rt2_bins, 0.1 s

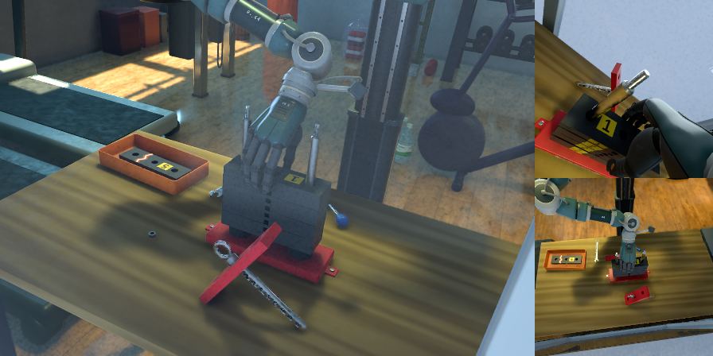R 476 -50 968, -1 -6 -100, 100 -8 0, 68, tips 15 6 124, 21 88 126, 4 89 126, -12 91 122, -28 90 109. Base. Camera 1184 241 1395, -80 -35 -49, -44 90 7

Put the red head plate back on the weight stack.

0 128 128 136 128 128 128 77 128 128 128 128 128 128 128 128 128 128 128 128 128 128 128 128 128 128
